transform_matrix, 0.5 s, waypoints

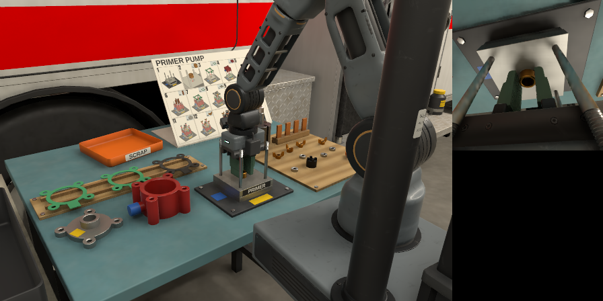R 401 81 51, 0 0 -100, 12 -99 0, 23. Base. Camera -316 539 466, 80 -46 -39, -49 -87 1
matrix: 0.993 0.122 0.001 0.401 0.122 -0.993 0.002 0.081 0.002 -0.002 -1.000 0.051; gripper: 0.023
base: 0.000 0.000 0.000

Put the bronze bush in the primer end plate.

matrix: 0.993 0.122 0.001 0.401 0.122 -0.993 0.002 0.081 0.002 -0.002 -1.000 0.044; gripper: 0.035
